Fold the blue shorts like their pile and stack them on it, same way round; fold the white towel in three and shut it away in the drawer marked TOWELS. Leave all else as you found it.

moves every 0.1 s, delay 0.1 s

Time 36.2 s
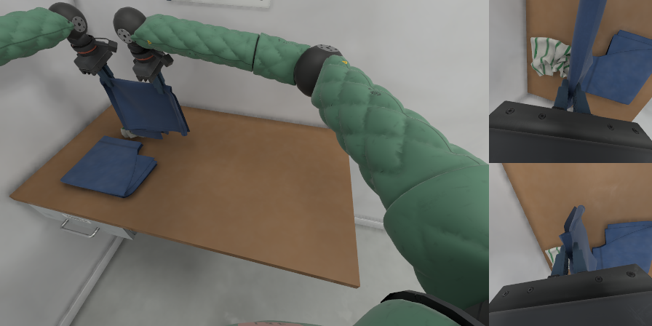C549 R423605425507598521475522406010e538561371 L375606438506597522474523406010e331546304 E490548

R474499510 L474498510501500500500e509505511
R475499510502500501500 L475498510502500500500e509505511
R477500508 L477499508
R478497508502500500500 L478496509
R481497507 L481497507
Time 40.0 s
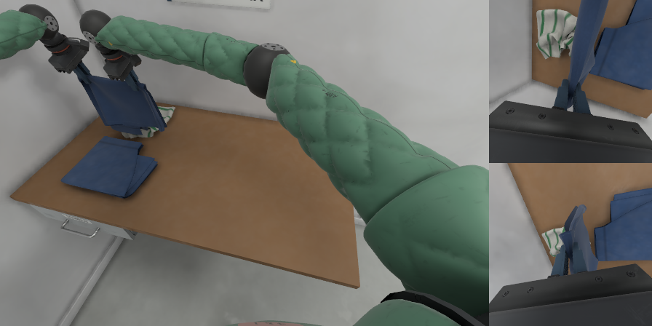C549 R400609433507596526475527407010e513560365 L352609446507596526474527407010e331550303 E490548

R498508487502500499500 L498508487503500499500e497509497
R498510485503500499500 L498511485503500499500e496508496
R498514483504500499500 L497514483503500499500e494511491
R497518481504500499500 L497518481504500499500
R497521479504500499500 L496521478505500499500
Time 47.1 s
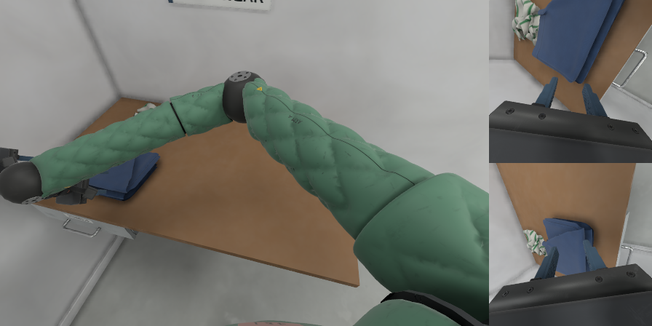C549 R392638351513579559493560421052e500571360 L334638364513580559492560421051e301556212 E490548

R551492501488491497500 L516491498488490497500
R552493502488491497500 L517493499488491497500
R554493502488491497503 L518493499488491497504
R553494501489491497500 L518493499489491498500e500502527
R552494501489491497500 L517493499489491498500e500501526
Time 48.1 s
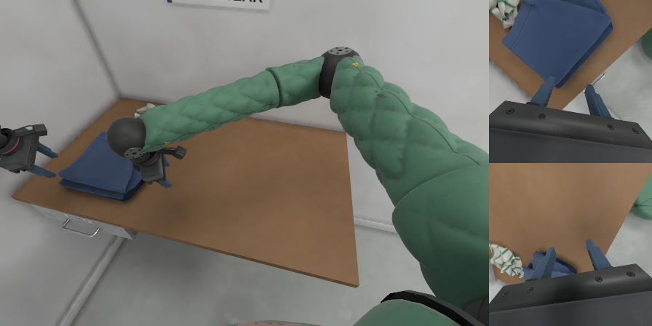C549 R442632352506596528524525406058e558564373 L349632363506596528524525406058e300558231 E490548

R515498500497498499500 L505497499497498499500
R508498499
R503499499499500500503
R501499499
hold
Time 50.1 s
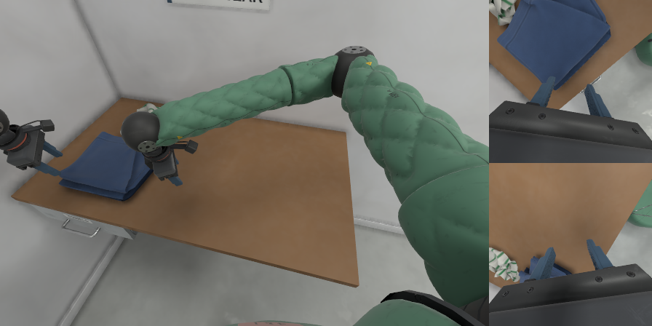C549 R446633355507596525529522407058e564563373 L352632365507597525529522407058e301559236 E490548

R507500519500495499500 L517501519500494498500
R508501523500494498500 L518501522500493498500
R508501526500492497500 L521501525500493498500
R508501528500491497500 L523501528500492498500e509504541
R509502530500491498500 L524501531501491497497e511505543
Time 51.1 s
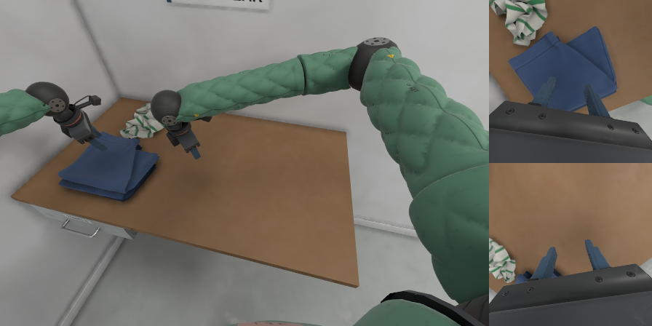C549 R454636385509596527558517420055e574558371 L375636396508596527558517420055e311566273 E490548

R512502540500489497500 L531502540500488497500e525509550
R512503541501488497500 L532502541500488497500e527507550
R512503541501488496500 L533501542501488496500
R512502541500488496500 L532503541501488496500
R511502540500488497500 L531502540501489497500
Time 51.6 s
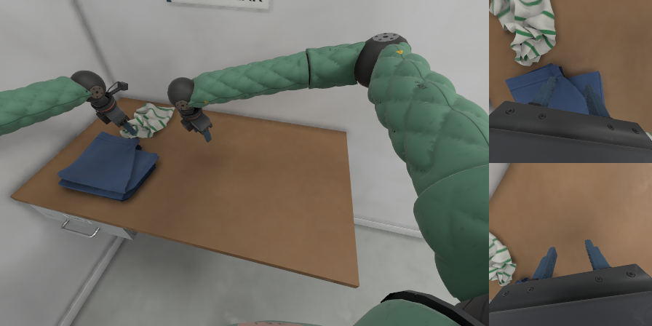C549 R460638407510595529574512434055e577555370 L392638417509595529574513434055e324569295 E490548

R511502540501488497500 L532502540501489497500
R511502538501489497497 L530501538500489496497
R511502538501490497500 L529502537500489496500e537509540
R510502535500490497500 L528502536501489497500e538506539
R510501534500490497500 L528501535501490497500
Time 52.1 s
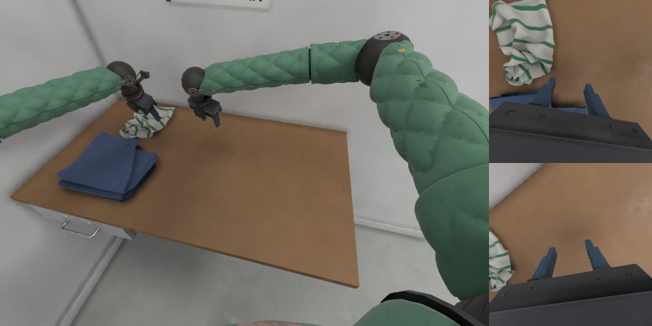C549 R465640426509595530586508449052e577555370 L406640436510595530586507449052e337573310 E490548

R510501532501490497500 L526501533501491497500
R508502529501492497500 L522501529501491498500
R507501527501493497500 L521501526501492498500
R507501523500493498500 L519500523501493498500
R507500520500493499500 L517500520500494498500
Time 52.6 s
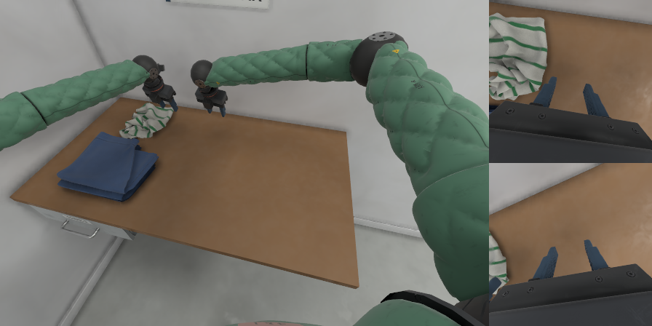C549 R470642444510594532594502466052e574556370 L419642454509594532594502466052e355576325 E490548

R506500517501495499500 L515499517500495499500
R504500513501496499497 L512499513501496499497
R503499508500497499497 L508499509501497499500
R502498505 L505499505
R501498502
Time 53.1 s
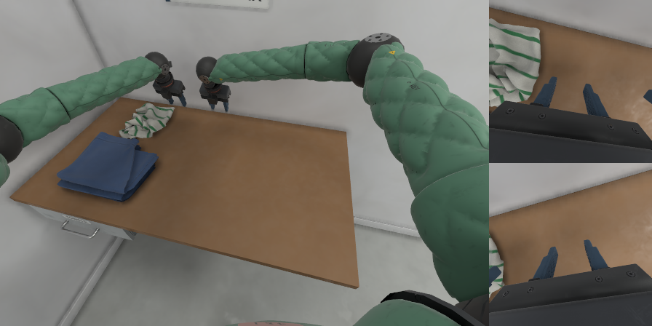C549 R472643452509594533596500474049e573556370 L425643462509594533596500473049e363577330 E490548

R501499500
hold
hold
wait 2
B501501500
B502504500
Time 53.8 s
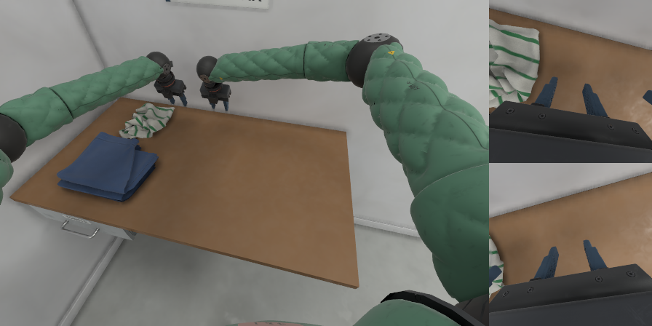C549 R472643453509594533596500473049e572556370 L426643462509594533596500473049e363577330 E490548

B505508500
B508512500
B510516500
B512519500
B515523500
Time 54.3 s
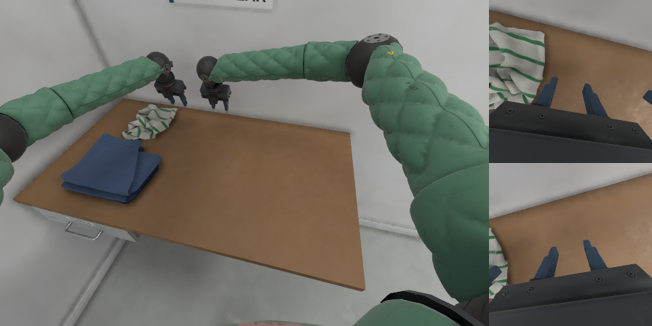C549 R472643453509594533596500473049e571557371 L425643462509594533596500473049e362577331 E490548

B517526501
L500498499 B518529501
B520532500
B521533500
B521533501
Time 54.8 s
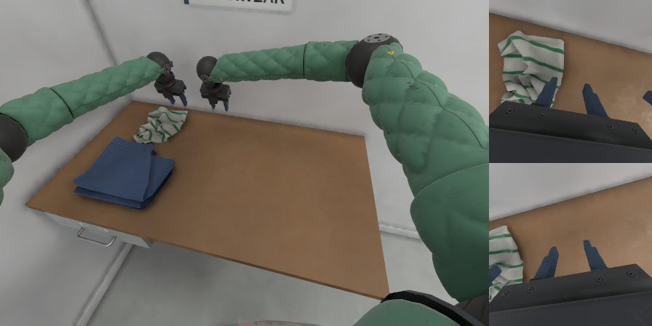C549 R472643453509594533596500473049e570556371 L426643462509594533596500473049e361577331 E490548

B521534501
B521534501
B522535500
B521533500
B520531501
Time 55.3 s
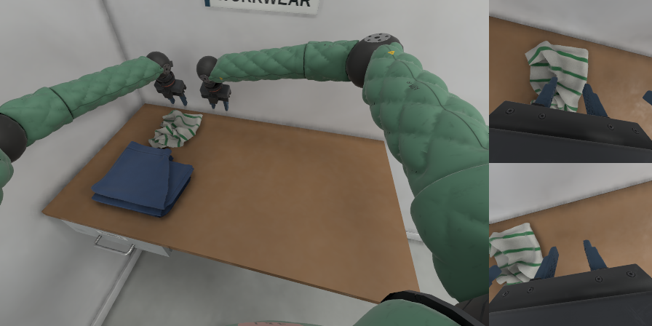C549 R472643453509594533596500473049e571556371 L426643462509594533596500473049e362577331 E490548

B518528501
B516526500
B514523500
B512518500
B509514500
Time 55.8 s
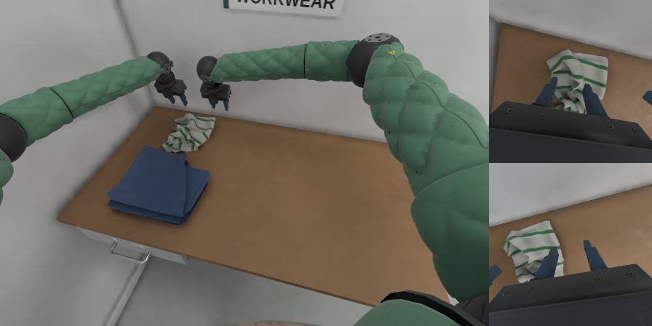C549 R473643452509594533596500473049e573556370 L426643462509594533596500473049e363577330 E490548

B506511501
B504507500
hold
hold
hold
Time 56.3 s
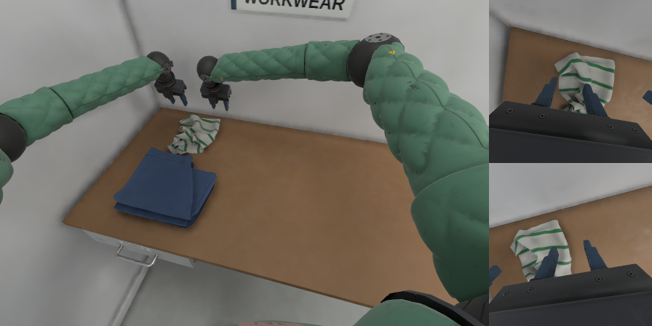C549 R473643452509594533596500473049e574556370 L426643462509594533596500473049e364577330 E490548

hold
hold
R499501502 L499501501
R497505505 L498505503
R494510510499500500500 L496510506499500500500
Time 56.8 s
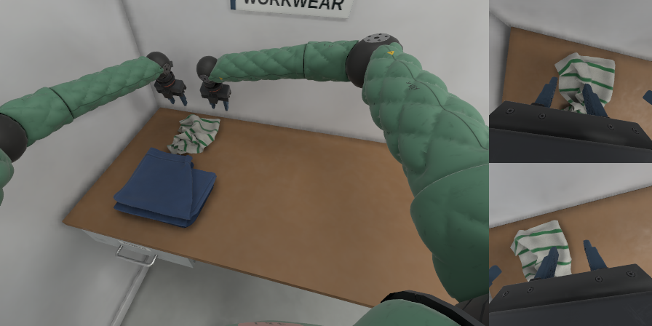C549 R472644454509594533596500473049e571557371 L426644463509594533596500473049e364578331 E490548

R492514515499500500497 L495514509
R490518519 L493517512499500501500
R490520521500500501500 L493520513499500501500
R491521519499500501500 L493520513499500500500
R492521518 L494522511499500500500
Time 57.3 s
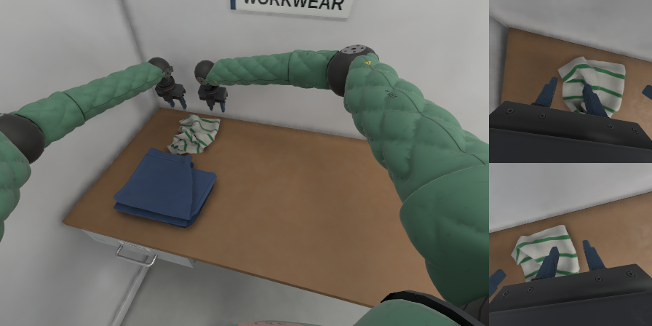C549 R467654463508595530596500473046e559565371 L422653469509595531596500473049e373582334 E490548

R493521516 L495521509
R495519512 L498519507500500501500
R498518508500500500497 L499518505e534511513
R500519505500500500497 L501518503e533511512
R501519504 L500518503
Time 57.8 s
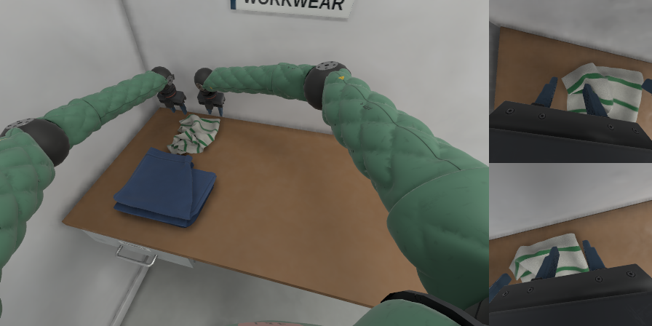C549 R464665470508595529596500473044e548574369 L420666474509595530596500473049e381587337 E490548

R501518503 L501518502
R501516502 L501515501
R501513501 L500512499
R501511499 L501511498
R502509498 L502508498500500500500
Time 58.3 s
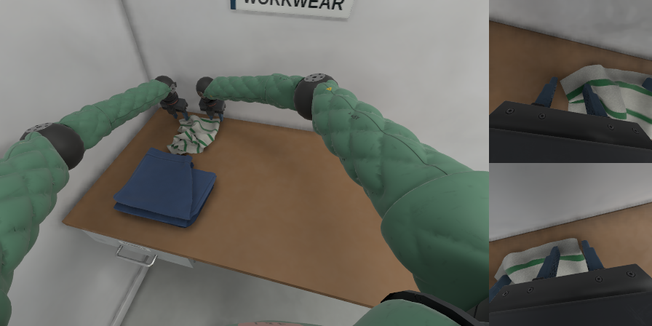C549 R464674472508595529596500473043e544579368 L420674475508595530596500473049e385591337 E490548

R501505498 L502505499
R501503499 L501502499
L501503499
hold
hold
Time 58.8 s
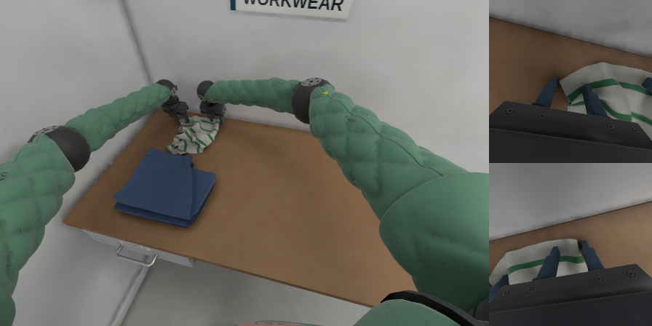C549 R464677473508595530596500473043e542581369 L420677476509595530596499473049e388593339 E490548

R501503499500500500496 L501503499500500501493
hold
hold
hold
R502503498499500499495 L499503499500500501490
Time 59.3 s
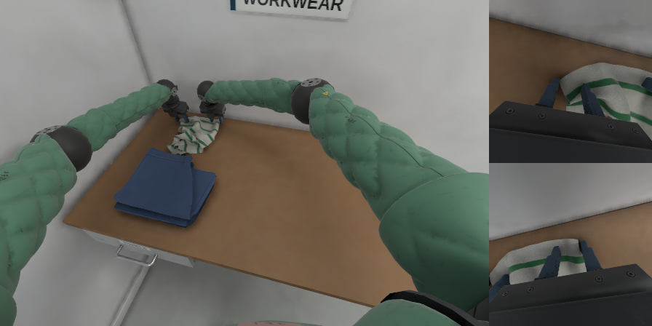C549 R464677473507595530596501473039e542581369 L420677476509595529596499473042e388593339 E490548

L499503499500500501490
R503503499500500499497 L499503498500499501504
hold
R503503498500500499495 L499503498501500501497
hold
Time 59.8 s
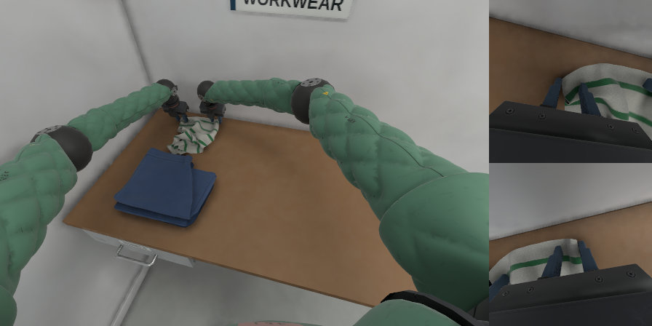C549 R464677473507595530596501474027e543581369 L420677476509595529596499473037e388593339 E490548

hold
hold
R503503499499500499494 L500503498500500501493
hold
hold
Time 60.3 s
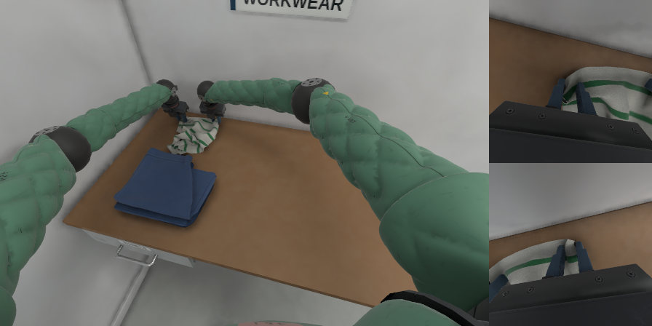C549 R464677473507595530596501474022e542581369 L420677476510595530596499473023e388593339 E490548

hold
R503503499500500499495 L499503498500500501494
hold
hold
hold
R502504498500501499493 L499503498500499501494
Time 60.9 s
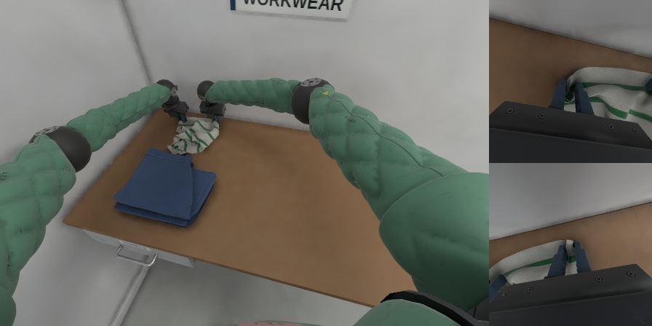C549 R464677473507595530597501474018e542581369 L420677476510595530596499473018e388593339 E490548

hold
hold
hold
R503504499499500499496 L499503499499500501496
hold
